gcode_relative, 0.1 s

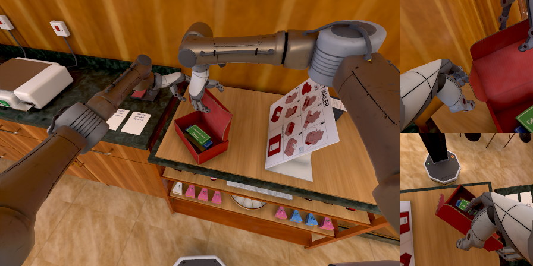R 673 -76 264, 31 -58 -75, -41 63 -66, 75, tips 11 6 134, 25 96 135, 7 96 135, -11 97 131. L 817 21 178, 3 -53 -85, -47 74 -48, 49, tips 13 -18 134, 25 -83 135, 6 -83 136, -11 -84 131. Base. Head -2 50. Camera 136 -2 721, 63 -2 -77, -4 -100 0

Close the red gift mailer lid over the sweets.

T1 G91 G1 X-2.1 Y4.3 Z5.4 A0.0 B0.0 C0.0 S74.6
T2 G91 G1 X0.0 Y0.0 Z0.0 A0.0 B0.0 C0.0 S48.7
